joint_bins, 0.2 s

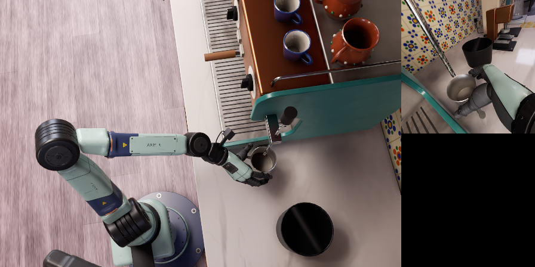R joints 156 -34 82 127 -34 22 147, 125 -447 98, 20 -74 -64, -96 -27 0, 96, tips 15 -13 123, 21 107 124, 4 106 125, -13 107 122, -28 105 102. Camera -90 -236 1296, 28 -4 -96, -19 -98 -2

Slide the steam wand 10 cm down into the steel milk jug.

86 132 88 134 130 142 114 255 128 128 128 128 128 128 128 128 128 128 128 128 128 128 128
